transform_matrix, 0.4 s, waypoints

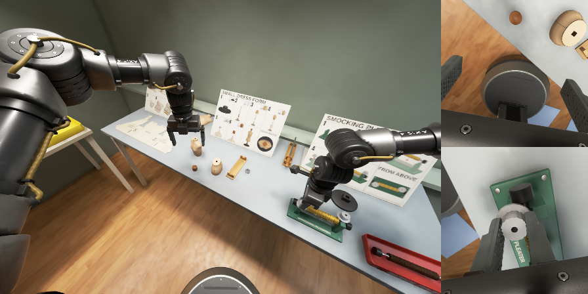R 397 -313 854, 0 0 -100, 85 -53 0, 24. L 585 141 989, 0 0 -100, 0 -100 0, 110. Base. Camera 133 1 1399, 72 1 -69, 2 -100 0
right matrix: 0.531 0.847 -0.004 0.397 0.847 -0.531 -0.003 -0.313 -0.005 -0.002 -1.000 0.854; gripper: 0.024
left matrix: 1.000 0.000 0.000 0.585 0.000 -1.000 0.000 0.141 0.000 0.000 -1.000 0.989; gripper: 0.110
base: 0.000 0.000 0.000

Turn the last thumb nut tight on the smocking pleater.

right matrix: 0.996 0.091 -0.004 0.397 0.091 -0.996 0.002 -0.313 -0.004 -0.002 -1.000 0.854; gripper: 0.000
left matrix: 1.000 0.000 0.000 0.584 0.000 -1.000 0.000 0.141 0.000 0.000 -1.000 0.989
